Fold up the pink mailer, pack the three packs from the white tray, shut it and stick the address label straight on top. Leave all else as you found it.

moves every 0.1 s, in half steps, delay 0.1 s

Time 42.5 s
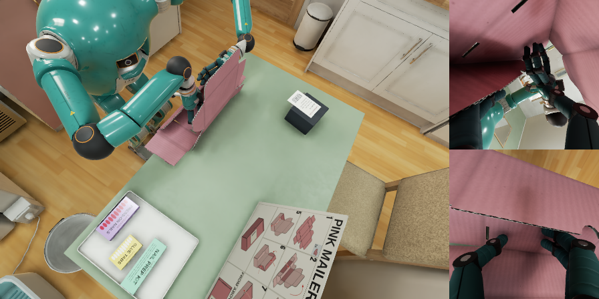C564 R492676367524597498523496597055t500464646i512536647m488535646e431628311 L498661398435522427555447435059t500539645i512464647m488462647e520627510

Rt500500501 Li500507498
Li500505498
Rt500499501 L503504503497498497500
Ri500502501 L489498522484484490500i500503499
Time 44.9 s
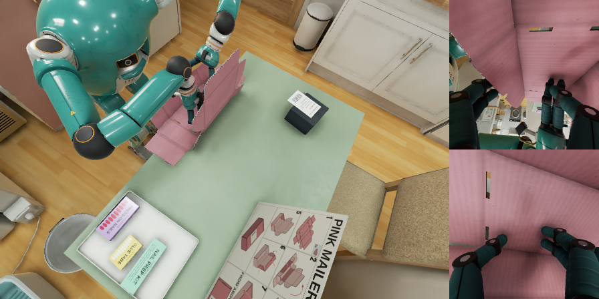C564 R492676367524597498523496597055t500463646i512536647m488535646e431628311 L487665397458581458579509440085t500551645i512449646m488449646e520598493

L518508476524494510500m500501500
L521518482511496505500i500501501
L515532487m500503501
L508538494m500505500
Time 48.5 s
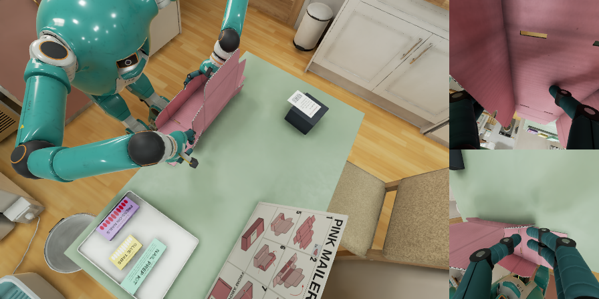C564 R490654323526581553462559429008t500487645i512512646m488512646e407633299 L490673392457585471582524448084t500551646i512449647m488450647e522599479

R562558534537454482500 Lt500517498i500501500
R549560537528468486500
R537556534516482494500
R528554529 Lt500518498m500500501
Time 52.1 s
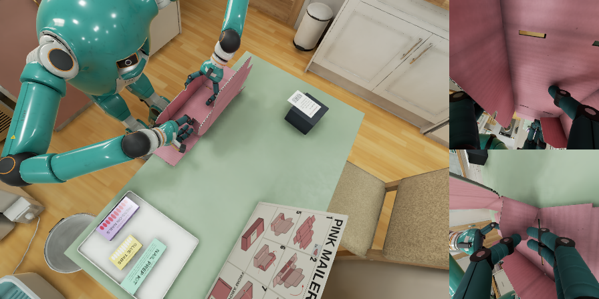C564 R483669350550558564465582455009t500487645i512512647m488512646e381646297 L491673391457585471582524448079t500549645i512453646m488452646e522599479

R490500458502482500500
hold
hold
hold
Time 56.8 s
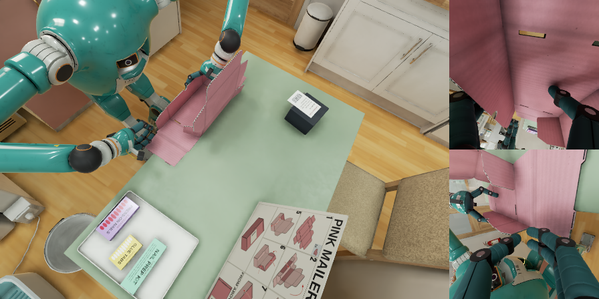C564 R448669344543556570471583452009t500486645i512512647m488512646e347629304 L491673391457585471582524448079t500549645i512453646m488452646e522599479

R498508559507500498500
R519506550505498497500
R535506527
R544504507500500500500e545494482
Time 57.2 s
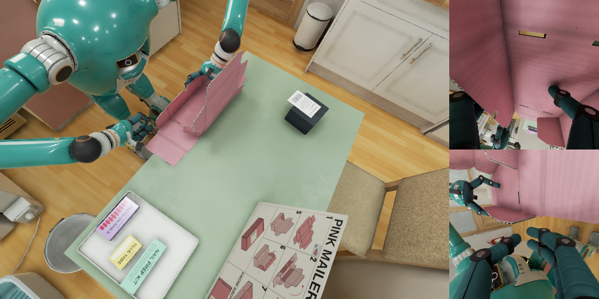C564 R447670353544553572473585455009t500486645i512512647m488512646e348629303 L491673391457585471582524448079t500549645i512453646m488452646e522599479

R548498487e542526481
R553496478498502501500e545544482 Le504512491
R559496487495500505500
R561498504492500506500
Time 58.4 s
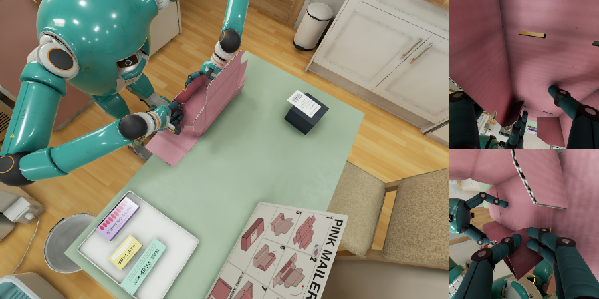C564 R473670366541562567468579447008t500487646i512512647m488512646e382644297 L491673391457585471582524448080t500549645i512452646m488451647e522599479

hold
R498500489
R491500459
R482496430t500494500i500505500m500505500
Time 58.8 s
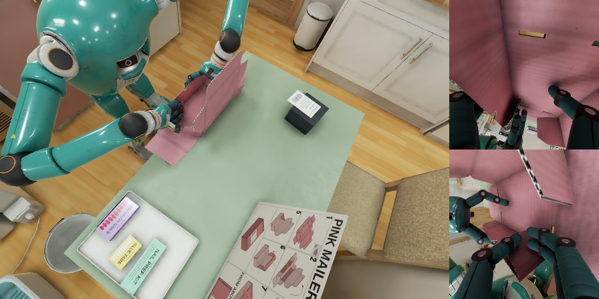C564 R473670367541562567468579447008t500487646i512512647m488512646e382644297 L491673391457585471582524448080t500549645i512452646m488451647e522599479

R468486418505500497500t500486500i500514500m500515500
R455474423510500494500t500478499i500521500m500522500
R444462433510500494500t500474499i500524500m500524500e417440513
R443458445510500494500t500473500i500528500m500527500e426424517 Le503504488
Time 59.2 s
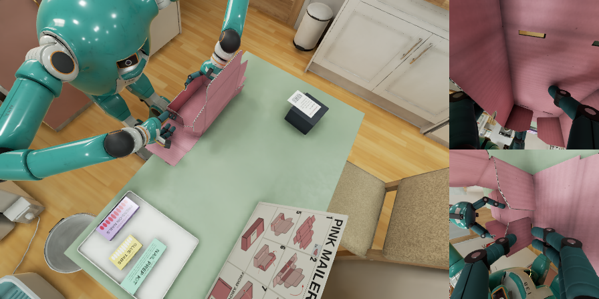C564 R466667351542558569470581450031t500475646i512523647m488524647e368638297 L491673391457585471582524448080t500549645i512452646m488451647e522599479

R454470454510500494500t500480500i500522500m500521500e444428519
R465488459509500496500e463444518
R467492457507498496500e470480513
R459498447509498496500e461544509
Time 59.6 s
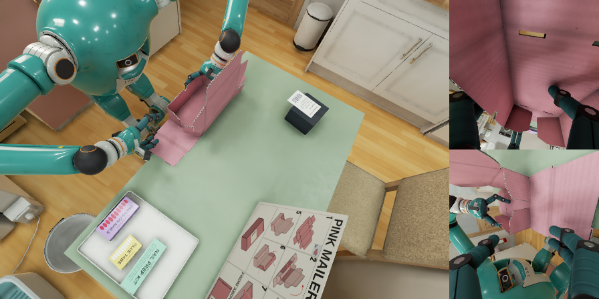C564 R456660340545552573473586456084t500449646i512550647m488550647e356623301 L491673391457585471582524448080t500549645i512452646m488451647e521599479

R452508437510500494500
R460526445507500496500
R477546468
R493554486
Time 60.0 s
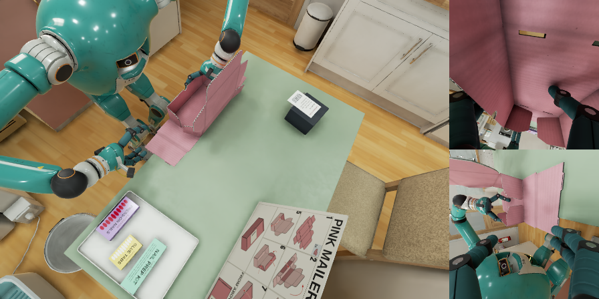C564 R446663328547545576477589461088t500447646i512552647m488552647e347634304 L491673391457585471582524448080t500549645i512452646m488451647e522598479

R499548496
R502528500
R502510500
hold
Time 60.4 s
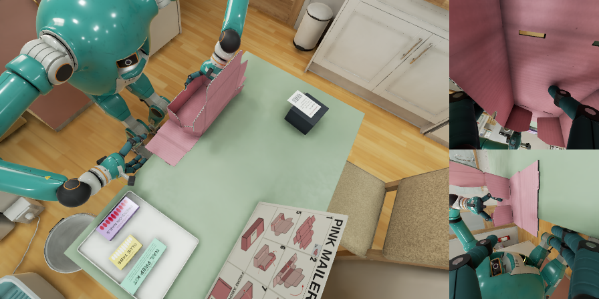C564 R446671327547545576477589461088t500447646i512552647m488552647e348637304 L491673391457585471582524448080t500549645i512452646m488451647e521598479

hold
R513504522500502500500
R524508545500504500500
R532506555
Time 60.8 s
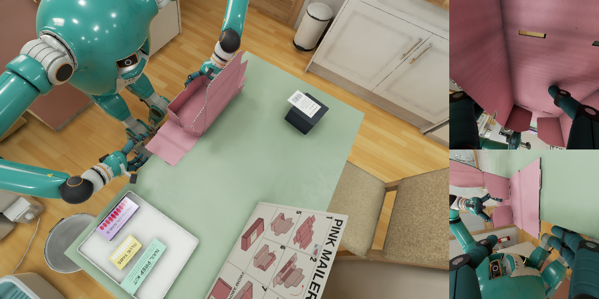C564 R448671330547545576477589461088t500447646i512552647m488552647e348637303 L491673391457585471582524448080t500549645i512452646m488451647e521598479

R534498554e523494491
R527480540e518482492
R518462521
R524454510
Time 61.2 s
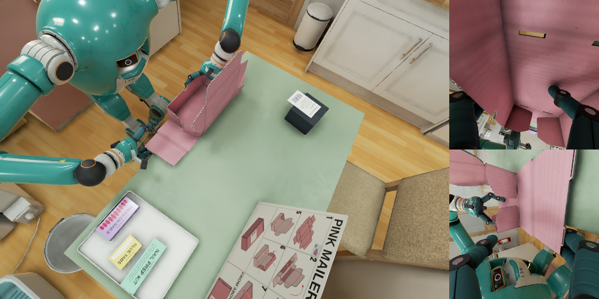C564 R453669340548545575476589461088t500447646i512553647m488552647e351636302 L491673391457585471582524448080t500549645i512452646m488451647e521598478

R536454511i500499500
R544452515
R545448519
R546446522
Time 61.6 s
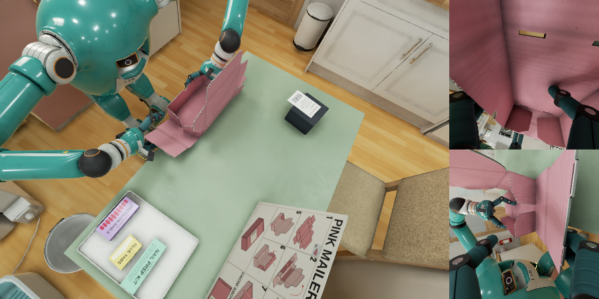C564 R462657344548545575476589461089t500447646i512553647m488553647e360633299 L491673391457585471582524448080t500549645i512452646m488451647e521598478

R548448524m500498500
R548454532i500498500
R546460540
R542470545m500498500
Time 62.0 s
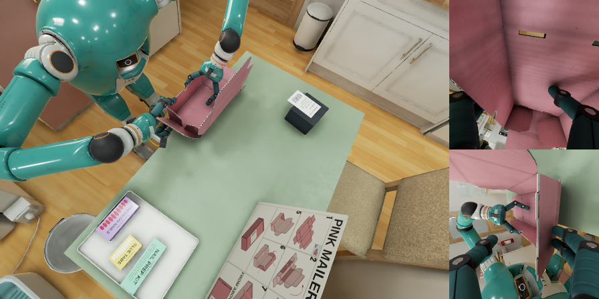C564 R472647350548546575476589461089t500447646i512553647m488553647e372635297 L491673391457585471582524448080t500549645i512452646m488451647e521598478

R534480545i500498500
R520490529m500498500
hold
hold
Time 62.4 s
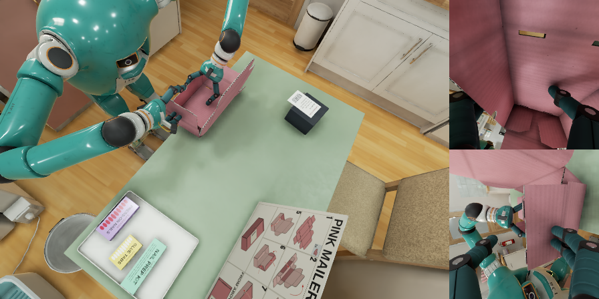C564 R476644357548546575476589461088t500447646i512552646m488552646e378636296 L491673391457585471582524448080t500549645i512452646m488451647e521598478

hold
hold
R498512491516500494500
R496520485530500487500
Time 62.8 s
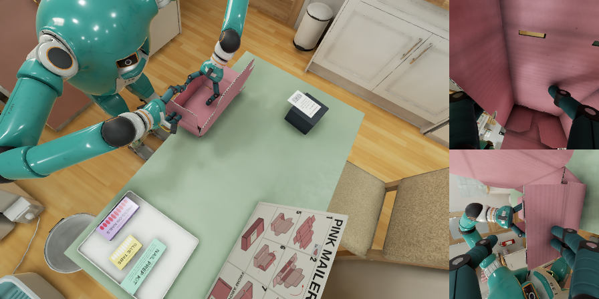C564 R476645356549541577478591465088t500447646i512552646m488552646e377638296 L491673391457585471582524448080t500549645i512452646m488451647e521598478

R495526480537502484500
R496526481538502487500
R499526479545504494500i500501500
R504528476550506504500
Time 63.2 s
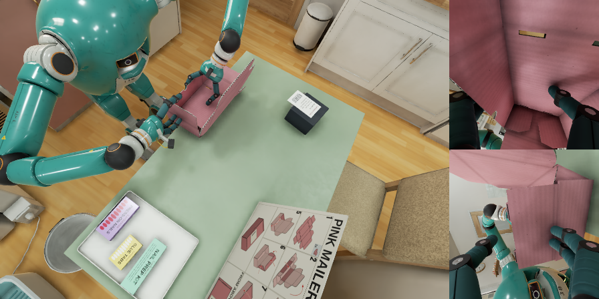C564 R475648353552517583486598489086t500447646i512551647m488549646e372650299 L491673391457585471582524448080t500549645i512452646m488451647e521598479

R508530477552508515500m500504500
R511526480548508524500m500505500
R512524484539510534500
R513524487533512543500e485484494
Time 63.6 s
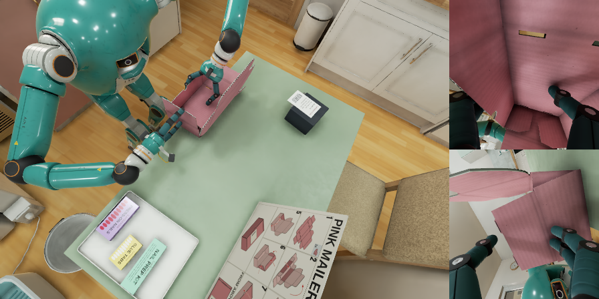C564 R476653348557494582473593526087t500447646i512552647m488551646e369664303 L491673391457585471582524448080t500549645i512452646m488451647e521598479

R511522490529514548500m500502500e478464489
R511522490527518552500e477448486
R508522492523522557500e480424483
R508524494519522564500t500499500i500502500m500503500
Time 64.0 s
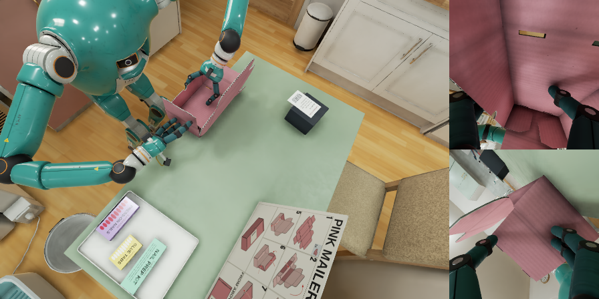C564 R479659345569503572444565551088t500447646i512552647m488553646e364653301 L491673391457585471582524448080t500549645i512452646m488451647e521598479

R507522496515518567500
R510518494512512569500t500496500i500504500m500505500
R512518493512504569500t500495500i500505500m500507500e540438489
R514518491511496566500i500503500e554476490
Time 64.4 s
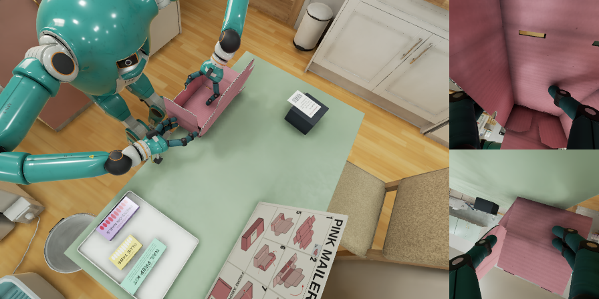C564 R480663344569529567427531561093t500445646i512554647m488556647e366636298 L491673391457585471582524448080t500549645i512452646m488451647e521598479

R515520496509490556500t500494500i500506500m500509500e566494491
R516516500506486543500t500497500i500503500m500505500e567506494
R517510504504478528500t500495500i500506500m500507500
R517506508503474515500i500503500
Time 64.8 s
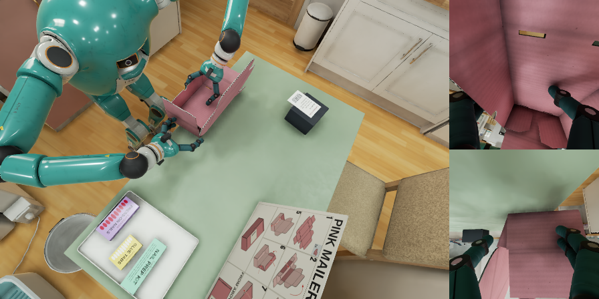C564 R482667343548547574416498555105t500440646i512559647m488564647e379634296 L491673391457585471582524448080t500549645i512452646m488451647e521598479

R516504510502472507500t500496500i500504500m500505500
R516504512501472504500t500499500i500501500m500501500
R512502511501476502500m500498500
R506500510500484500500t500502500i500498500
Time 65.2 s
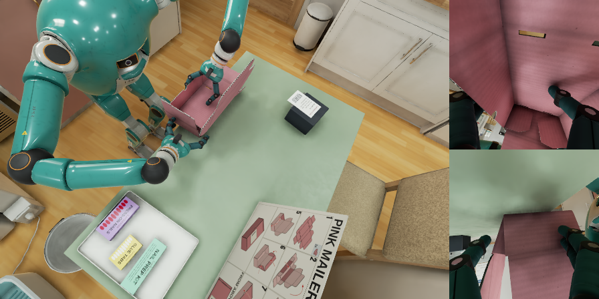C564 R485668346527548584406493534113t500436646i512563647m488569646e395640297 L491673391457585471582524448080t500549645i512452646m488451647e521598479

R502500507500492500500t500502500m500495500
R499502504500496500500t500504500i500496500m500494500
Rt500503500
R498500501t500498500i500496500m500493501
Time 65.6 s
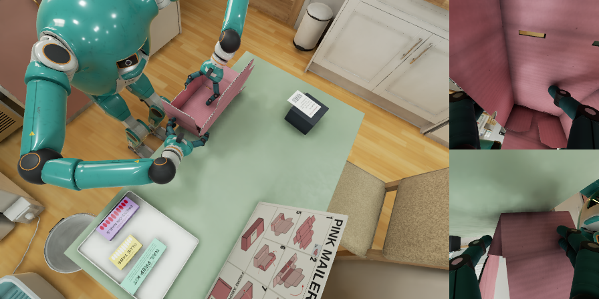C564 R485668347523548585405493529106t500439646i512560647m488565646e397640297 L491673391457585471582524448080t500549645i512452646m488451647e521598479

R497500503502498500500m500493501
R497500503t500497500i500496500m500493501
R499502504500498500500m500494500
R500502502m500494500
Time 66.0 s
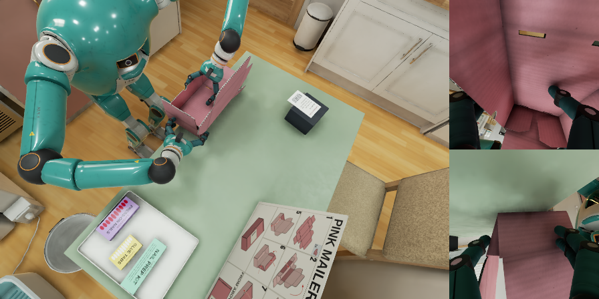C564 R484668348522547585404493528106t500435645i512556647m488560646e397640297 L491673391457585471582524448080t500549645i512452646m488451647e521598479

R500500502t500506501i500497500m500496501
Rt500517502i500490501m500490502
Rt500527502i500483501m500483502
R502502500t500527500i500482500m500480501
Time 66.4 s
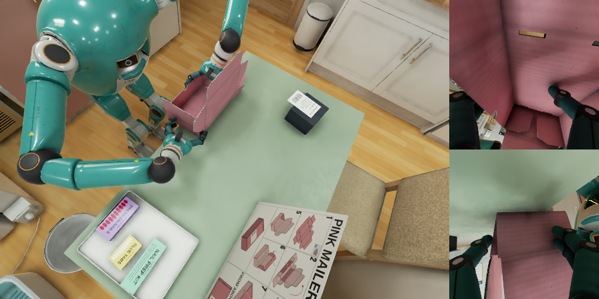C564 R484668348521547585404493528093t500443647i512550647m488556647e397640297 L491673391457585471582524448080t500549645i512452646m488451647e521598479

Rt500521499i500485499m500482500
Rt500513498i500492499m500489499
Rt500508498i500497499
Rt500506498i500499499
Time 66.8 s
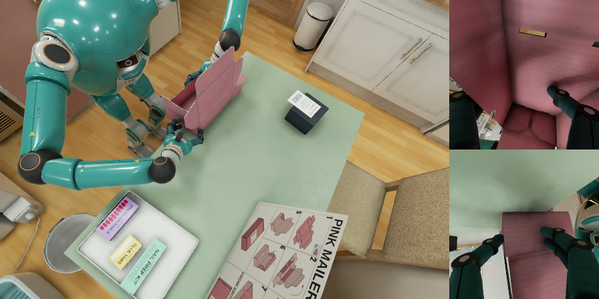C564 R484668348521547585404493528062t500458647i512534647m488541647e397640297 L491673391456585471582524448079t500547645i512452646m488450646e522599479

Rt500503499i500501500m500496499
R501500502t500502499i500502500m500498499
R505500505t500501500i500503501
R507500506t500497500i500508501m500504500
R505500503t500488501i500518501m500513501
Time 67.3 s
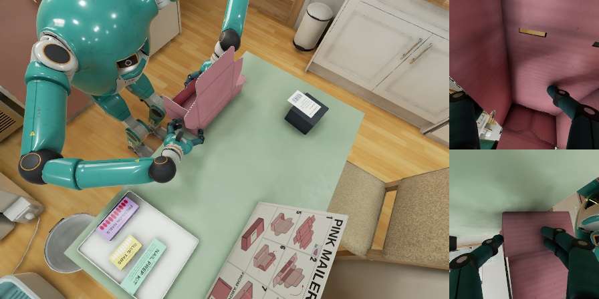C564 R484668348521547585404493528064t500457646i512535647m488540646e397640297 L491673391456585471582524448079t500547645i512452646m488450646e522599479

R506502499t500483500i500523500m500517500
R508502500t500485499i500519499m500518499
Rt500504499i500498499m500498499
Rm500492500
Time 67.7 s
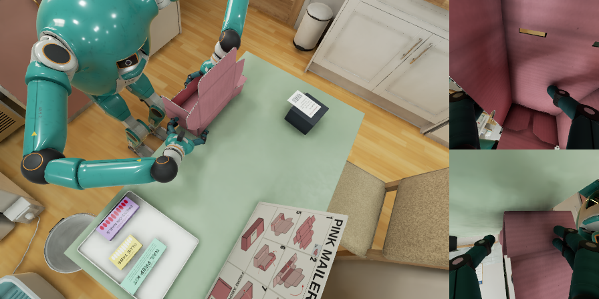C564 R485668349521547586404493528098t500442646i512557647m488558646e398641298 L491673391456585471582524448079t500547645i512452646m488450646e522599479

Rm500488500
Rm500490500
Rm500491500
hold
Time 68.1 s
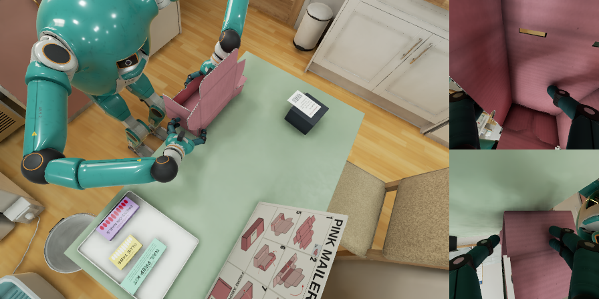C564 R485668349521547586404493528080t500451645i512548647m488548646e398641298 L491673391456585471582524448079t500547645i512452646m488450646e522599479

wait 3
Rm500496501
hold
hold
R494502492500524500500m500497500
R485502484498546501500t500501500i500499500m500498500
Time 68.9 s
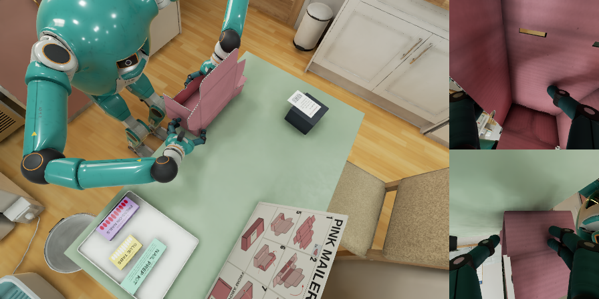C564 R485668348523547585405493529079t500451645i512548647m488547647e398641298 L491673391456585471582524448079t500547645i512452646m488450646e522599479

R479500485496556501500m500498500
R479498487493556496500t500500501i500500499
R480496491487548485500t500504500i500497500m500496500
R480494497482538473500t500508500i500494500m500494500
